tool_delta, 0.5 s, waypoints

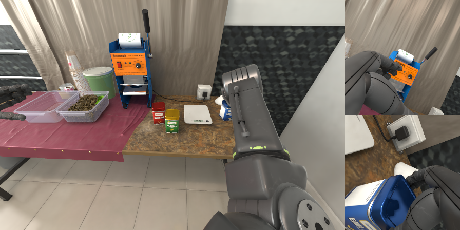R 354 405 714, 34 94 7, -16 -2 99, 76, tips 9 -4 104, 18 85 104, 4 85 105, -8 36 47, -18 35 43. L -376 163 294, 86 15 49, 40 39 -83, 81, tips 13 10 103, 18 -89 104, 3 -89 105, -11 -90 102, -24 -88 86. Camera 513, 0 57 82, 100 0 0

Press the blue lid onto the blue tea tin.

R498502501501501499504t500497500i500503500m500503500r500498501l501499501 L500498504500500500500
